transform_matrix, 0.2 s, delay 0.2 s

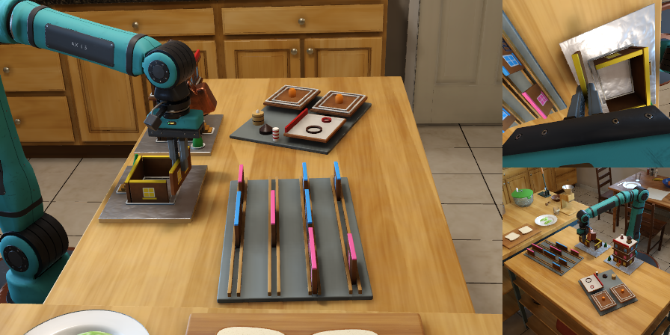R 536 -49 954, 0 -1 -100, -99 -12 0, 8. Base. Camera 1120 -1228 1597, -30 84 -45, 95 31 -5
matrix: 0.119 -0.993 -0.001 0.536 -0.993 -0.119 -0.006 -0.049 0.006 0.002 -1.000 0.954; gripper: 0.008
base: 0.000 0.000 0.000

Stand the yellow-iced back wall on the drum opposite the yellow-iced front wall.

matrix: 0.230 -0.973 0.000 0.512 -0.973 -0.230 0.002 -0.021 -0.002 -0.001 -1.000 0.931
